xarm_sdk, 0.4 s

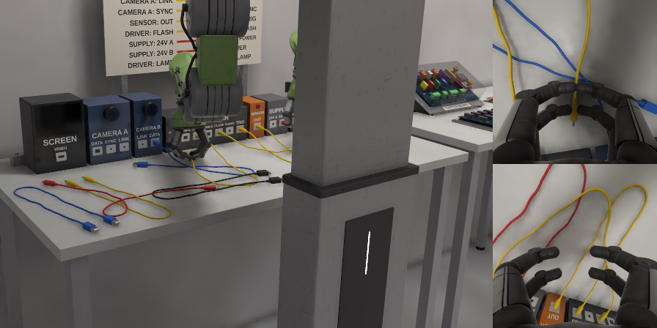R 439 -351 74, 0 1 -100, -42 91 0, 40, tips 18 -28 131, 18 28 130, -18 28 131, -18 -28 131. L 497 1 16, -11 3 -99, 25 97 0, 0, tips 18 8 132, 18 -5 132, -18 -11 130, -18 11 130. Base. Camera -963 904 551, 76 -57 -30, -60 -80 2
right.set_servo_cartesian([439.0, -351.1, 74.3, 179.8, 0.4, -155.4])
right.set_gripper_position(272)
right.move_thumb(18.1, -28.2, 131.2)
right.move_index(18.4, 28.2, 130.4)
right.move_middle(-18.4, 27.9, 130.8)
right.move_ring(-18.4, -27.8, 130.9)
left.set_servo_cartesian([497.5, 0.9, 15.6, -179.9, -6.7, 165.4])
left.set_gripper_position(0)
left.move_thumb(18.1, 7.6, 132.0)
left.move_index(18.4, -5.4, 132.0)
left.move_middle(-18.4, -11.1, 129.6)
left.move_ring(-18.4, 10.7, 129.7)
base.move(0.0, 0.0, 0.0)

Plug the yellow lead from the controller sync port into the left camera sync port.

right.set_servo_cartesian([438.7, -351.0, 74.5, 179.8, 0.4, -155.4])
right.set_gripper_position(275)
right.move_thumb(18.1, -28.2, 131.0)
right.move_index(18.4, 28.3, 130.3)
right.move_middle(-18.4, 28.2, 131.0)
right.move_ring(-18.4, -27.9, 130.8)
left.set_servo_cartesian([497.6, 0.6, 42.6, -179.9, -6.7, 165.4])
left.move_thumb(18.2, -4.2, 123.2)
left.move_index(18.4, 12.5, 119.3)
left.move_middle(-18.4, 3.0, 121.1)
left.move_ring(-18.4, -3.7, 120.9)
